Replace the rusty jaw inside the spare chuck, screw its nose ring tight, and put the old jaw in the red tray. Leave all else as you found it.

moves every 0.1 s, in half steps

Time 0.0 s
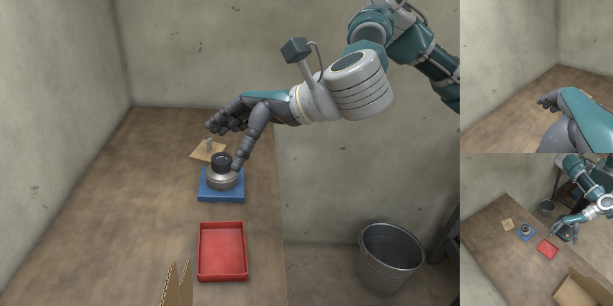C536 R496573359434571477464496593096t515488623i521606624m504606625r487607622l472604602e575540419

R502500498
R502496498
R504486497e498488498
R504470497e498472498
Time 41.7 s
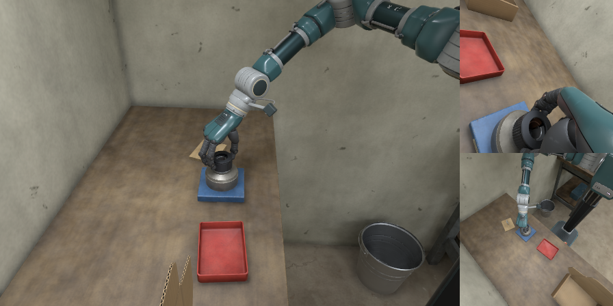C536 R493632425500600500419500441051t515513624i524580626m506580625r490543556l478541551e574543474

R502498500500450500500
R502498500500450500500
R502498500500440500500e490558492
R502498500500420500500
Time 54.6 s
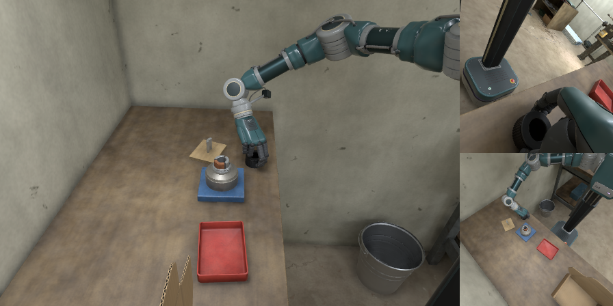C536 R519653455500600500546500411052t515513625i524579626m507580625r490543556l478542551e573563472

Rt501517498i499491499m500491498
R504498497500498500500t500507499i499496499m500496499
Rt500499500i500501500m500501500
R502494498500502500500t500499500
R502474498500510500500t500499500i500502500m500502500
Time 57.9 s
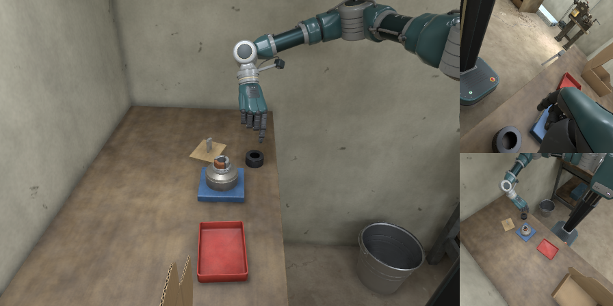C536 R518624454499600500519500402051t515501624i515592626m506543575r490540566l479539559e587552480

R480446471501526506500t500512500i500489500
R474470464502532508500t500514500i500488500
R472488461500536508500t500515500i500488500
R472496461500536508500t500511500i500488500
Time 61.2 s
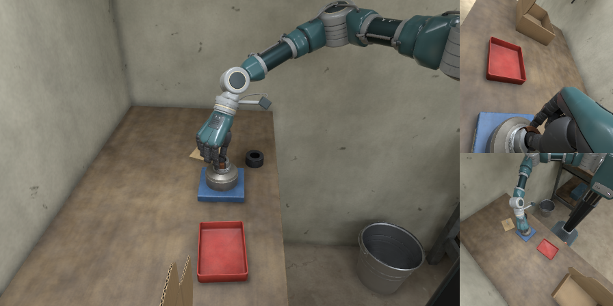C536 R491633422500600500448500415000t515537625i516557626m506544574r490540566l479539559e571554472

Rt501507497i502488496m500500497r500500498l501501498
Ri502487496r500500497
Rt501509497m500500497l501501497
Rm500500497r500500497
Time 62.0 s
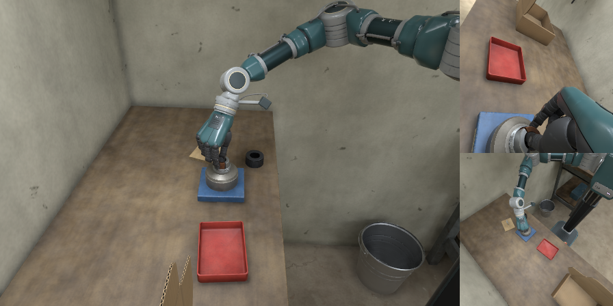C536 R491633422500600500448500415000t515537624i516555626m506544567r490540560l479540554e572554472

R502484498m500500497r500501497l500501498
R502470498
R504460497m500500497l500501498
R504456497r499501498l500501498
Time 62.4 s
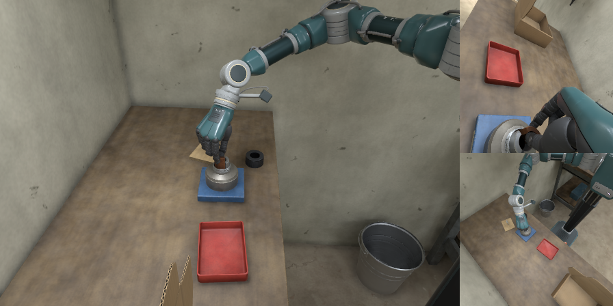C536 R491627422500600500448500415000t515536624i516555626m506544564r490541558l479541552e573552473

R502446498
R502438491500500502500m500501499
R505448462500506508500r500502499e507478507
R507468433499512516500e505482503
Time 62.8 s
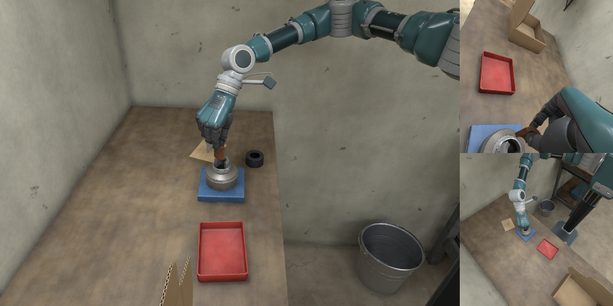C536 R491617417496600500445498416000t515536624i516555626m506545563r490542556l478542551e575548475

R509492414498516521500e498488498
R510508408497518523500e491490496
R511518414494518522500e479496488
R511518424491518518500e484516493
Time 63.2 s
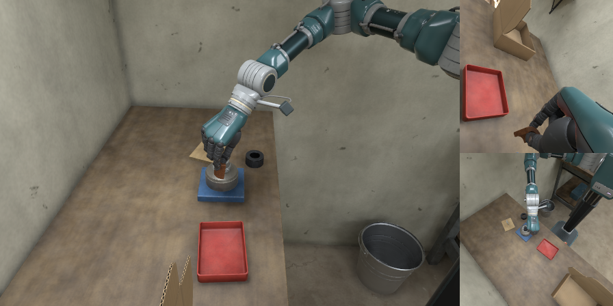C536 R492618400481598498437486424000t515536624i516555626m506545563r490543556l478542551e572546473

R511518432491520514500
R510522431489524515500e494576493
R508528429487528517500
R506532431485532515500
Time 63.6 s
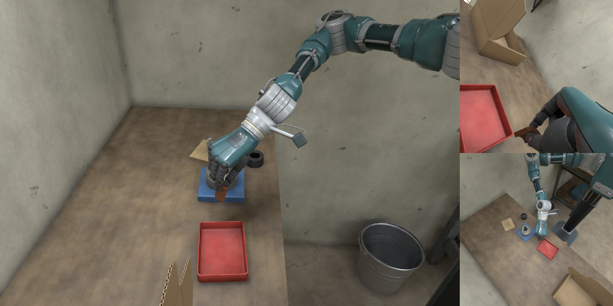C536 R494623386470595494426473438000t515536624i516555626m506545563r490543556l478542551e570559471

R507530433483532516500
R506530438482532514500
R506530440482530514500
R506530442482530514500
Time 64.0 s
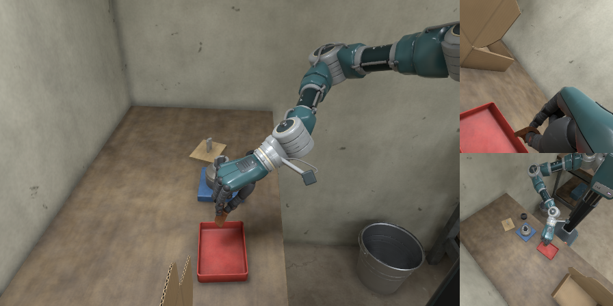C536 R494629373460591489418459460000t515536624i516555626m506545563r490543556l478542551e569579464

R507528445484528513500
R505518464489518508500e497548466
R503506483e497516486
Re498500500
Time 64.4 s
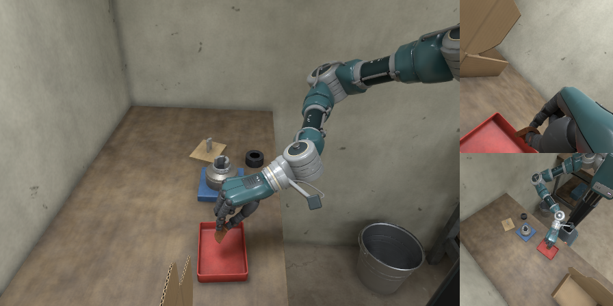C536 R495633367455588488416453472000t515536624i516555626m506545563r490543556l478542551e568590457

R502498500500500502500
hold
hold
R502510500503500487500
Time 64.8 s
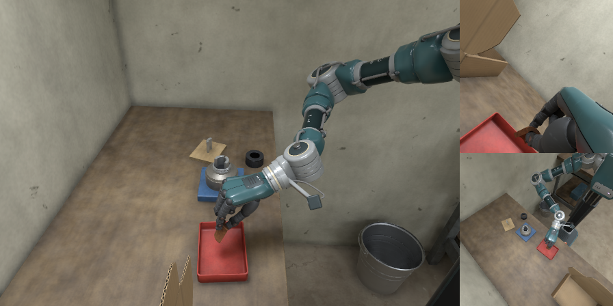C536 R495633367455588488416453472000t515536624i516555626m506545563r490543556l478542551e568590457

R500522502507500472500
R500528502509500465500
R500530502509500463500
R502534502509500465500e467474486
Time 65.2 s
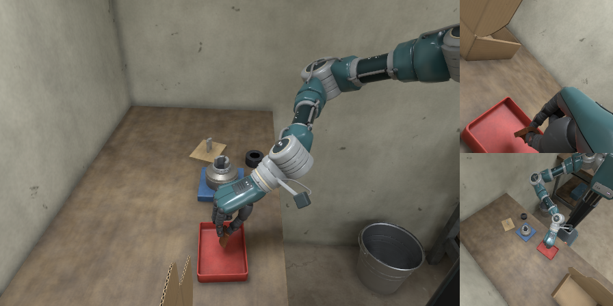C536 R495640368478597494408477470000t515536624i516555626m506545563r490543556l478542551e563586455

R502534502508500470500i501491497
R502532502506500480500
R502526500502500491500
R504516499
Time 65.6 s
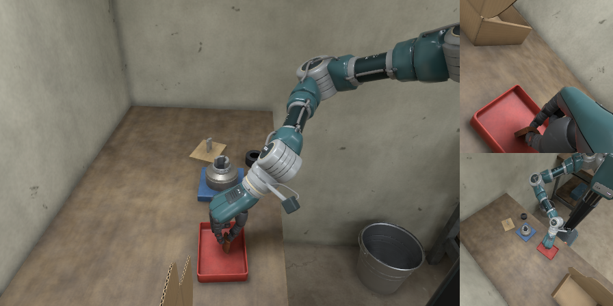C536 R496646369490599497406490469000t515537624i516555626m506545563r490543556l478542551e559584452

hold
hold
Rt501505499i501495499
Rt500501500i500499500
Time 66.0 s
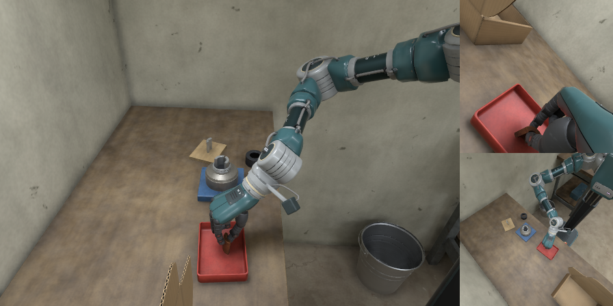C536 R496646369490599497406489469000t515537624i516556626m506545563r490543556l478542551e559585452

Rt500499500i500501500
Rt500498500i500501499
Rt500497499i500502499
Rt500497500i499503500
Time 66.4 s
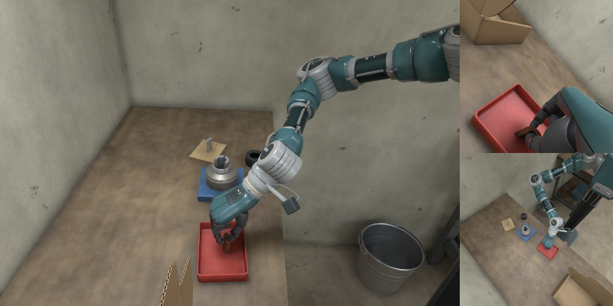C536 R496646369490599497406489469002t515534624i516557626m506545563r490543556l478542551e559585452

Rt500493500i499509500m500498503r500498504l501498502
Rt500495500i499507500m500499503l501497503
Rt500497500m500499507r500498507l500499504
Ri500501500r500500504l500499503
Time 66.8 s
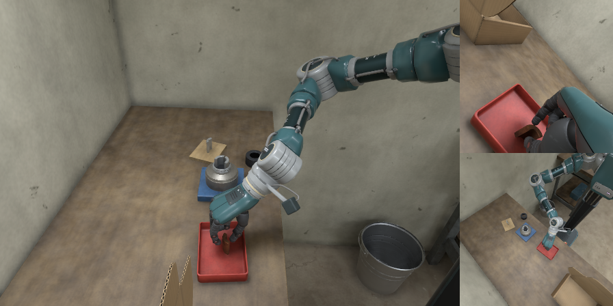C536 R496646369490599497406489469010t515529624i515565626m506544568r490541561l478540555e559585452

Rr500500503
Rm500500502r500500502l500500502
Rm500500502r500500502l500500502
Rm500500502r500500502
Rm500500502r500500502l501500502
R502486498m500500502
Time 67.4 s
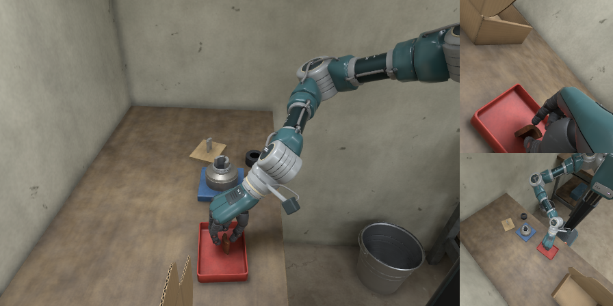C536 R496646369490599497406489469010t515529624i515565626m506543572r490541565l479539558e559585452

R502462498m500500502r500499501l501500502
R500434502r500499501
R500412510500504502500l500500501e494456520
R499412533500510508500e508456531
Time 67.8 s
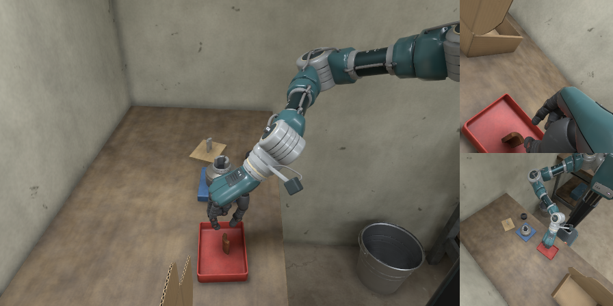C536 R495632370488599497405488471010t515529624i515564626m506543574r490540566l479539560e558579454

R495434564499520516500e534470546
R494462589498528521500e551486551
R494478599497530523500
R492488600497530525500
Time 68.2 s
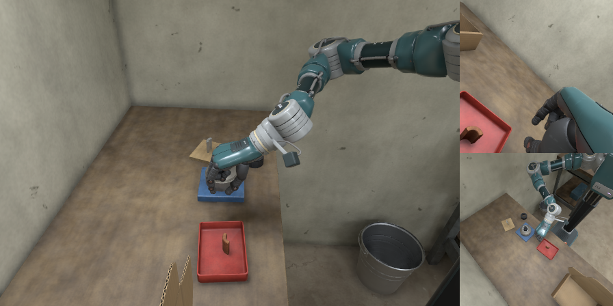C536 R493624389473596499404473490010t515529624i515564626m506543574r490540566l479539560e567575465

R490492602497530525500
R489494604498530519500
R487496607497530515500e550480533
R488500609498528509500
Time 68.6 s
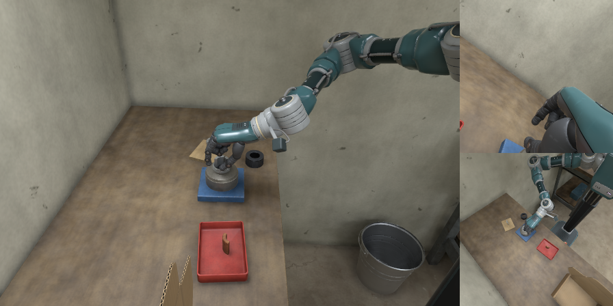C536 R489623412461592503409461511010t515529624i515564626m506543574r490540566l479539560e579574472

R488502609498524500500
R486506609496520493500
R484508610495518487500
R484510610494516481500
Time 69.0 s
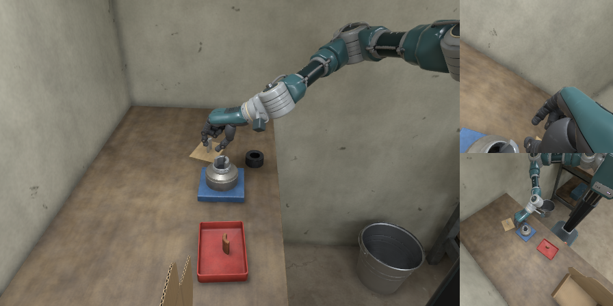C536 R486625435468595506409467525010t515529624i515564626m506543574r490540566l479539560e587568477

R483512608493514475500
R483516608492512471500
R481516608492512469500e484478499
R484516599492510471500
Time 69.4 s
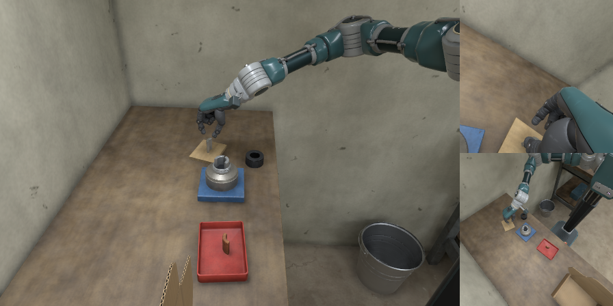C536 R482629458489599502407489534010t515529624i515564626m506543574r490540566l479539560e587564478

R485512587495510475500
R492510559496506482500
R497502525
hold
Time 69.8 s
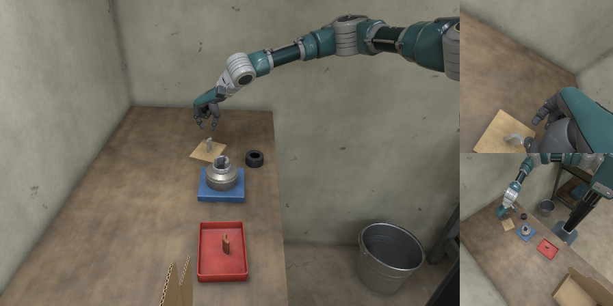C536 R480631468500600499407500537010t515529624i515564626m506543574r490540566l479539560e583563477

hold
hold
R502524500t500502500i500497499
R502548498t501506499i501492498m500500498r500500498l500500498
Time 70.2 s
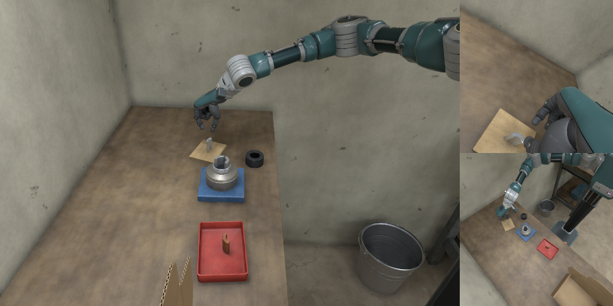C536 R480634469500600500407500538008t515530624i515563625m506543574r490540566l479539560e583563477

R504554497502500498500t500501500i500498500m499500500r500501500l501500500
R504546497t500504499i500495499m500500499r500500499l500500499
R504536497t499498501i499504501m500500501r500500501l500500501
R504530497
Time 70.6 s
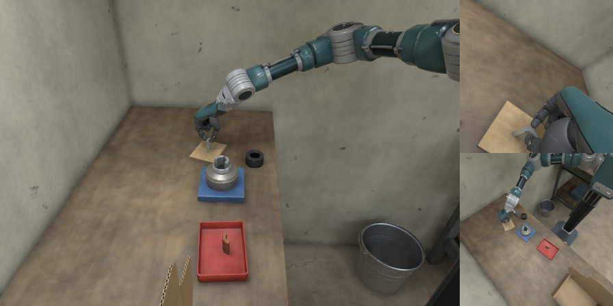C536 R480643468501600501407500538004t515532624i516560625m506543573r490540566l479539559e581567475

R502516498
Rt500499500
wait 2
Rt500506500i500495500
hold
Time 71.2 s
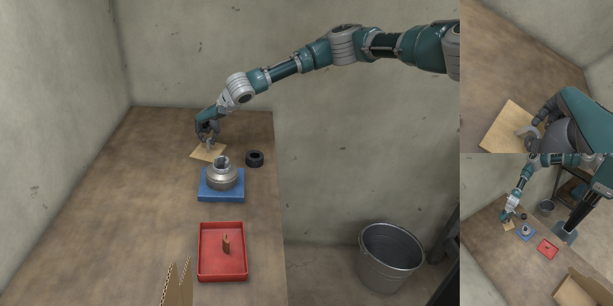C536 R480645468501600501407500538006t515531625i515562626m506543574r490540566l479539560e581568475

Ri501495500
Rt500505500i501494500
Rt500505500i501495500
Rt500502499i500498499
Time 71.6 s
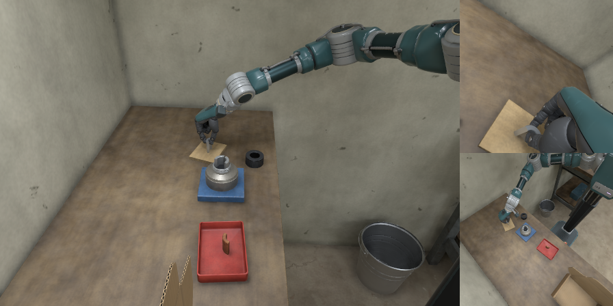C536 R480645468500600501407500538000t515536625i516557626m506543574r490540566l479539560e581568475

Rt501506497i501494497m500500499r500500499l500500499
Rt501509496i501492496m500500497r500500497l501500497
hold
Rm500500497r500500497
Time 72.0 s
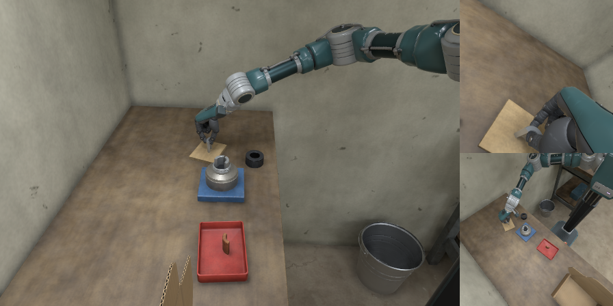C536 R480645469501600501407500538000t515537624i516556625m506544572r490540564l479539557e581568475

Rt501507498i501494498m500500497r500500497l501500498
Rt501504499i500496499m500500497l500500498
Ri500497499m500500497r500500497
R502486498r499501498l500501499
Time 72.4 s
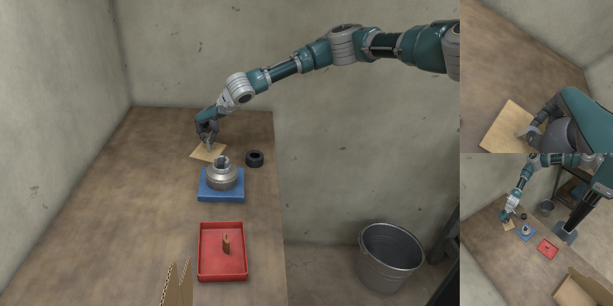C536 R480645468501600501407500538000t515537624i516556625m506544568r491540561l479539555e581568475

R502468498
R502442498
R503420495
R503404493500496502500e513462514
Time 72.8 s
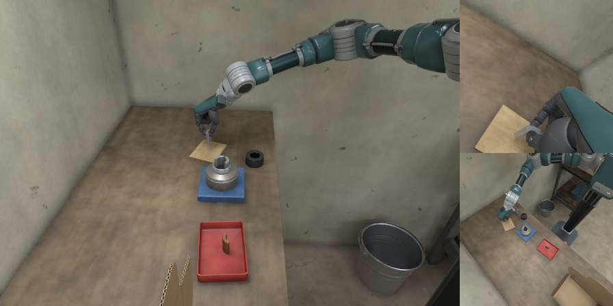C536 R480635468500600501407500538000t515537624i516557625m506544567r490541560l479540554e583565477

R503404487500488502500t501505499i501495499r500501500
R504418481502478502500t501506498i501494498m500500499l500500499
R508442470505468503500t501507498i501493498r500501499l500501499
R509464465505460503500t501508498i501492498m500501498r500501498l500501498
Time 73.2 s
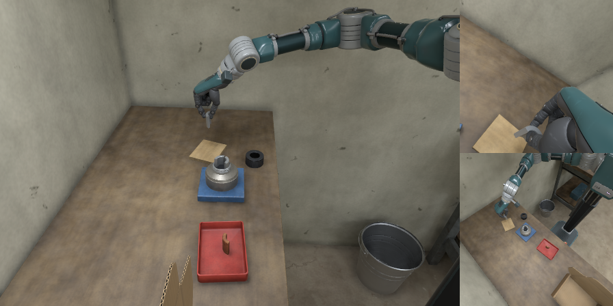C536 R481618465498600503403498524000t515537624i516556625m507544567r490541560l478540554e586559479

R509480463505456503500m500500497r500501498
R509488463505456505500i501492497m500500497r500501498l500501498
R509492463505456505500m500501498r500501498
R510494461505456505500
